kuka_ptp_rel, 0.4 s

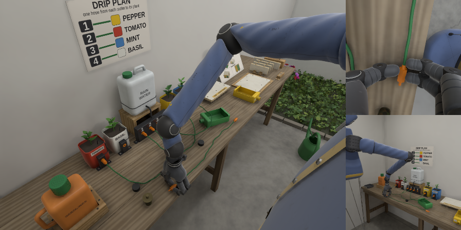R joints 79 18 -125 107 -55 -21 -14, 544 -27 752, 0 0 -100, -99 -16 0, 10, tips 0 -19 158, 15 14 160, -15 14 160. Torso joints 867. Base. Camera 165 292 1566, 61 -51 -61, -65 -76 -2

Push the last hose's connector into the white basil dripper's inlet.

GRIP(9.4)
SET_thumb({thumb_x 0.0, thumb_y -2.2, thumb_z 0.0})
SET_index({index_x 0.0, index_y -5.1, index_z 0.2})
SET_middle({middle_x 0.0, middle_y 2.5, middle_z 0.0})
